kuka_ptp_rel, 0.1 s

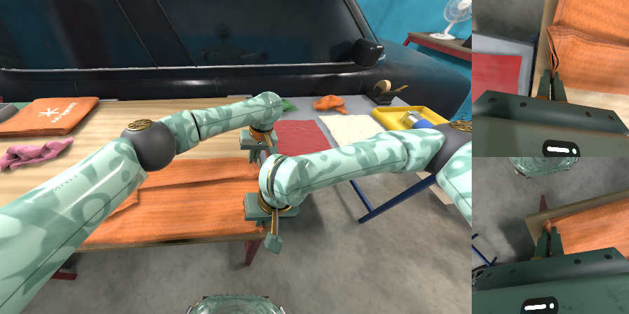R joints 96 29 -99 132 105 -96 129, 346 -67 816, 0 9 -100, -6 99 9, 5. L joints 94 -10 -89 50 114 -111 101, 566 -62 815, -1 9 -100, -6 99 9, 5. Torso joints 218. Base. Head 0 49. Camera 197 0 1249, 66 0 -75, 0 -100 0

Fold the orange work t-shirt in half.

R: PTP_REL {A1 1.92, A2 -0.80, A3 0.28, A4 0.28, A5 2.24, A6 -0.52, A7 1.09}
R: GRIP(6.1)
L: PTP_REL {A1 0.95, A2 1.21, A3 0.57, A4 2.16, A5 1.21, A6 -0.81, A7 1.18}
L: GRIP(6.2)
